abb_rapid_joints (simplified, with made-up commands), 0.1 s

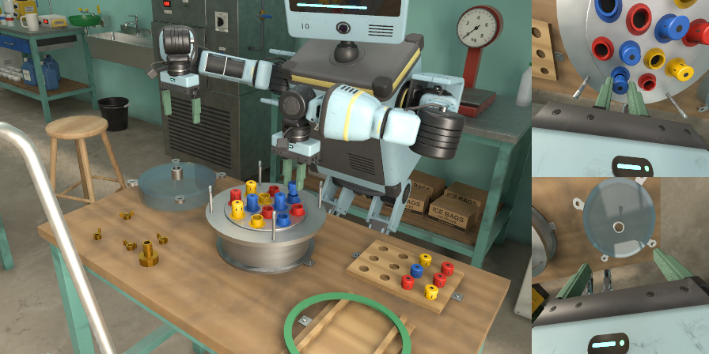R joints 132 63 -81 109 -75 109 -131, 443 -338 1096, 0 0 -100, 0 -100 0, 110. L joints 124 25 -87 105 -81 94 -99, 454 69 1007, 0 -1 -100, 1 -100 1, 25. Torso joints 411. Base. Camera 1315 649 1522, -71 -55 -43, -62 79 1
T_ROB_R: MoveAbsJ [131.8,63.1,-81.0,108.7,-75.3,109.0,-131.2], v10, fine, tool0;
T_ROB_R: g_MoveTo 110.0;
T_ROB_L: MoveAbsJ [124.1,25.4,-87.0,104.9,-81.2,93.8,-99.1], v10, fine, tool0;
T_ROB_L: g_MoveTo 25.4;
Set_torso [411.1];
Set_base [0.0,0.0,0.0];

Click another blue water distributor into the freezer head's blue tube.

T_ROB_L: MoveAbsJ [122.8,25.6,-87.7,105.6,-82.6,92.8,-98.9], v80, fine, tool0;
T_ROB_L: g_MoveTo 15.4;
Set_base [0.0,-0.2,0.0];
